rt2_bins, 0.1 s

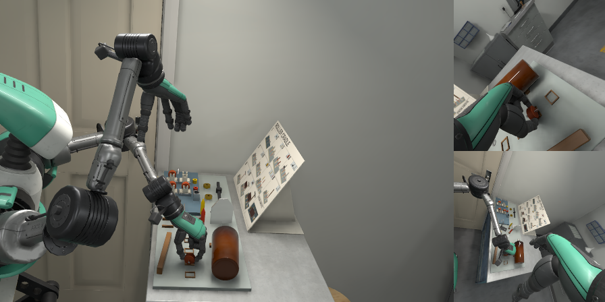R 404 -169 1305, 0 -1 -100, 70 71 -1, 96, tips 15 -12 123, 21 106 124, 4 106 125, -13 107 122, -28 104 102. L 530 -62 893, 2 7 -100, -94 35 0, 13, tips 15 -27 124, 15 -65 125, 7 -43 70, -10 -40 62, -21 -39 56. Base. Camera 260 -1162 1648, 28 89 -35, 96 -26 10

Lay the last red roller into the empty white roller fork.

0 128 128 128 128 128 128 0 128 128 128 128 128 128 128 128 128 128 128 128 128 128 128 128 128 128 128 128 128 255 128 128 128 128 128 128 128 128 127 128 128 127 127 129 128 128 128 128
